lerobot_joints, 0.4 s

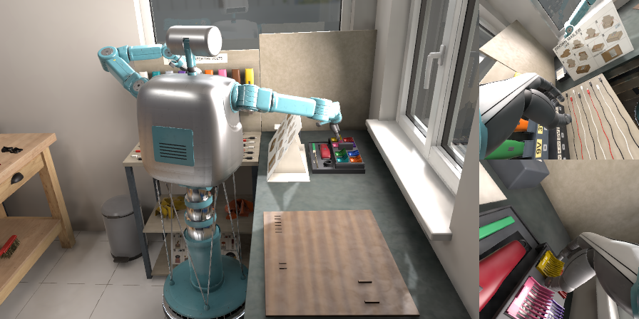R joints 68 60 -78 63 70 -32 -10, 599 -521 67, 10 -31 -95, 96 27 1, 27, tips 15 17 124, 16 74 126, 7 45 63. L joints 141 63 -112 132 109 -55 13, 371 160 353, 0 0 -100, -58 82 0, 30, tips 15 -24 125, 21 -69 125, 4 -69 125. Torso joints 323. Base. Camera -1331 -766 878, 83 35 -44, 36 -93 -5
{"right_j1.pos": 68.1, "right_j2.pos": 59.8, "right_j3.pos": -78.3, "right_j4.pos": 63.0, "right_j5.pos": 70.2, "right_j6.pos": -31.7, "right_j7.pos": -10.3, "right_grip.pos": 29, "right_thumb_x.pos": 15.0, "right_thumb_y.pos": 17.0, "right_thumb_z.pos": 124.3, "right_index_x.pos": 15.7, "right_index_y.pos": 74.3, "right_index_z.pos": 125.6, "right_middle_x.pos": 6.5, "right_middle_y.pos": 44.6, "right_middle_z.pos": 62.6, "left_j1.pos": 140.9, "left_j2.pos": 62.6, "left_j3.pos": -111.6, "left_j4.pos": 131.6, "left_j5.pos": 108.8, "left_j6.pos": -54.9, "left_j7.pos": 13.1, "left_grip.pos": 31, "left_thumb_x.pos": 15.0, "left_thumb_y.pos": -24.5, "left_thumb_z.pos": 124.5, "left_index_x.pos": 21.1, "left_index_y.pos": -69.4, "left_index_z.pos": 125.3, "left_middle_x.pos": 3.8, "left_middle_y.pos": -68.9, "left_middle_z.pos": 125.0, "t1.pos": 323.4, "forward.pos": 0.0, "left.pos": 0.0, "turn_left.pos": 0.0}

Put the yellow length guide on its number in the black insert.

{"right_j1.pos": 68.1, "right_j2.pos": 59.7, "right_j3.pos": -78.3, "right_j4.pos": 62.9, "right_j5.pos": 70.2, "right_j6.pos": -31.7, "right_j7.pos": -10.4, "right_grip.pos": 30, "right_thumb_x.pos": 14.8, "right_thumb_y.pos": 15.7, "right_thumb_z.pos": 124.4, "right_index_x.pos": 15.5, "right_index_y.pos": 75.5, "right_index_z.pos": 125.6, "right_middle_x.pos": 6.6, "right_middle_y.pos": 44.7, "right_middle_z.pos": 62.7, "left_j1.pos": 140.9, "left_j2.pos": 62.6, "left_j3.pos": -111.6, "left_j4.pos": 131.6, "left_j5.pos": 108.8, "left_j6.pos": -54.9, "left_j7.pos": 13.2, "left_grip.pos": 31, "left_thumb_x.pos": 15.2, "left_thumb_y.pos": -23.8, "left_thumb_z.pos": 124.6, "left_index_x.pos": 21.1, "left_index_y.pos": -68.8, "left_index_z.pos": 125.3, "left_middle_x.pos": 3.8, "left_middle_y.pos": -69.0, "left_middle_z.pos": 125.0, "t1.pos": 323.3, "forward.pos": -0.2, "left.pos": 0.1, "turn_left.pos": 0.0}
